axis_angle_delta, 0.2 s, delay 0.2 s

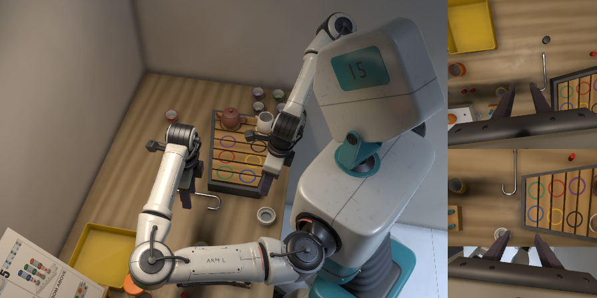R 290 12 98, 11 4 -99, 37 -93 0, 67. L 410 220 138, 0 0 -100, 52 -86 0, 41. Base. Camera -95 645 1159, 41 -47 -78, -76 -65 -1

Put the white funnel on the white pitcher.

right position: -4.1 5.3 -3.6; rotation: -0.30 0.94 -0.18 6.5
left position: 0.0 0.0 0.0; rotation: -0.99 -0.16 0.04 0.1
base: 0.0 0.0 0.0
